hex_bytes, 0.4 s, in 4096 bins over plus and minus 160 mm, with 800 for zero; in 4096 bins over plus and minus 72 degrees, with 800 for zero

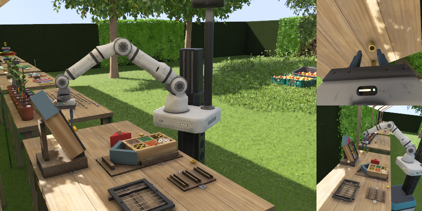R -519 478 1565, 1 100 0, -99 1 -15, 45. Base. Camera 594, -1 25 97, 100 2 0

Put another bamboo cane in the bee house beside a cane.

7C58648B9800800800968800800800
